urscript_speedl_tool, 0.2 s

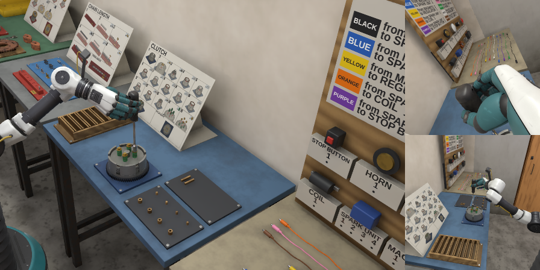R -167 709 1190, 81 42 41, 48 -7 -88, 24, tips 15 27 124, 21 65 125, 4 67 125, -12 65 121, -28 64 109. Base. Camera 1852, 4 57 82, 100 -7 0

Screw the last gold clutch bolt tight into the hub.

speedl(in_tool([0.009, 0.003, -0.005, 0.22, 0.05, -0.08]), a=5)
rq_move(230)
set_thumb([0.000, 0.000, 0.000])
set_index([0.000, 0.000, 0.000])
set_middle([0.000, 0.000, 0.000])
set_ring([0.000, 0.000, 0.000])
set_little([0.000, 0.000, 0.000])
set_base([0.000, 0.000, 0.00])
